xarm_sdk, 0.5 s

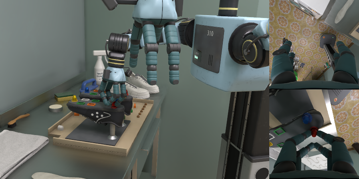R 429 -94 1077, 14 10 -99, -61 79 0, 11, tips 19 -13 130, 19 14 130, -19 5 128, -19 -5 128. L 429 389 1312, 0 0 -100, 0 -100 0, 112, tips 19 66 131, 19 -66 131, -19 -66 131, -19 66 131. Base. Camera 574 853 1413, -23 -93 -28, -97 23 3
right.set_servo_cartesian([428.6, -93.9, 1077.1, -179.9, 9.8, -142.4])
right.set_gripper_position(82)
right.move_thumb(18.7, -13.5, 130.4)
right.move_index(18.6, 13.5, 130.5)
right.move_middle(-18.6, 5.4, 127.8)
right.move_ring(-18.6, -5.3, 127.7)
left.set_servo_cartesian([429.4, 389.1, 1311.5, 179.9, 0.1, 0.1])
left.set_gripper_position(850)
left.move_thumb(18.6, 66.1, 131.0)
left.move_index(18.6, -66.1, 131.0)
left.move_middle(-18.6, -66.1, 131.0)
left.move_ring(-18.6, 66.1, 131.0)
base.move(0.0, 0.0, 0.0)

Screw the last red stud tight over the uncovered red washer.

right.set_servo_cartesian([433.6, -105.5, 1075.9, -179.8, 10.2, -183.6])
right.set_gripper_position(0)
right.move_thumb(18.8, 1.6, 124.0)
right.move_index(19.6, -11.2, 118.5)
right.move_middle(-18.6, -8.8, 119.5)
right.move_ring(-18.6, 8.8, 119.4)
left.set_servo_cartesian([429.7, 388.9, 1311.5, 180.0, 0.1, 0.1])
base.move(-0.1, -0.1, 0.0)
